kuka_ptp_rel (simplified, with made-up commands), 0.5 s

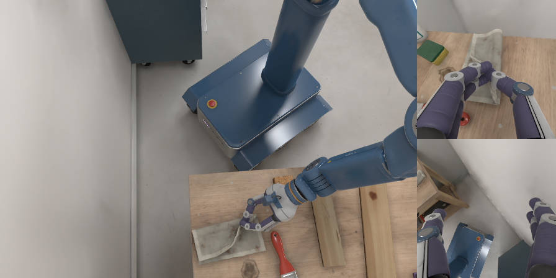R joints 167 32 126 -17 -13 69, 536 -232 1123, 48 33 -81, 40 -91 -14, 126, tips 0 -75 146, 12 74 147, -12 74 147. L joints 110 62 105 126 -39 -125, 510 441 826, 77 -10 -62, -30 -93 -23, 0, tips 0 5 146, 12 0 146, -12 -2 147. Torso joints 795. Camera 637 442 1721, -19 -26 -95, -81 59 0

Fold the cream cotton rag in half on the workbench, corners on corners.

R: PTP_REL {A1 -0.05, A2 0.24, A3 -0.09, A4 -0.45, A5 -0.09, A6 0.28}
L: PTP_REL {A1 -10.29, A2 -3.01, A3 -18.53, A4 -26.83, A5 -3.85, A6 40.50}
